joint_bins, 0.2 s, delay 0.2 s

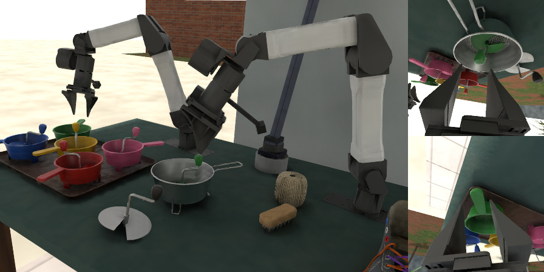R joints -59 21 86 68 74 -101, 270 -633 90, 28 8 -96, -67 73 -13, 46. L joints 53 11 92 46 88 -4, 301 -32 135, 27 -43 -86, 85 53 0, 46. Camera 881 437 402, -74 -60 -31, -64 76 6

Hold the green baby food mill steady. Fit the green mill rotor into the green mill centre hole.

128 128 128 127 128 128 157 128 128 128 128 128 128 155
